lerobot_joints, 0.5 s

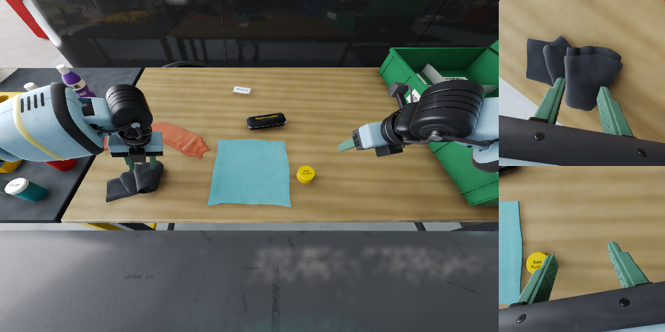R joints 114 69 -97 129 -114 70 54, 468 -287 140, 42 7 -91, 18 -98 1, 65. L joints 100 52 -89 112 -108 104 77, 443 313 79, -5 34 -94, 28 -90 -34, 42. Torso joints 440. Base. Head 0 58. Camera 164 0 518, 53 0 -85, 0 -100 0
{"right_j1.pos": 113.9, "right_j2.pos": 68.6, "right_j3.pos": -96.7, "right_j4.pos": 128.6, "right_j5.pos": -113.8, "right_j6.pos": 70.2, "right_j7.pos": 54.4, "right_grip.pos": 59, "left_j1.pos": 100.0, "left_j2.pos": 51.6, "left_j3.pos": -88.5, "left_j4.pos": 112.0, "left_j5.pos": -108.0, "left_j6.pos": 103.9, "left_j7.pos": 77.2, "left_grip.pos": 38, "t1.pos": 440.3, "forward.pos": 0.0, "left.pos": 0.0, "turn_left.pos": 0.0, "pan.pos": 0.1, "tilt.pos": 57.9}

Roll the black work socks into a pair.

{"right_j1.pos": 113.9, "right_j2.pos": 68.6, "right_j3.pos": -96.7, "right_j4.pos": 128.6, "right_j5.pos": -113.8, "right_j6.pos": 70.2, "right_j7.pos": 54.4, "right_grip.pos": 59, "left_j1.pos": 97.2, "left_j2.pos": 49.4, "left_j3.pos": -91.2, "left_j4.pos": 113.8, "left_j5.pos": -114.2, "left_j6.pos": 100.1, "left_j7.pos": 70.9, "left_grip.pos": 42, "t1.pos": 440.3, "forward.pos": 0.0, "left.pos": 0.0, "turn_left.pos": 0.0, "pan.pos": 0.1, "tilt.pos": 57.8}
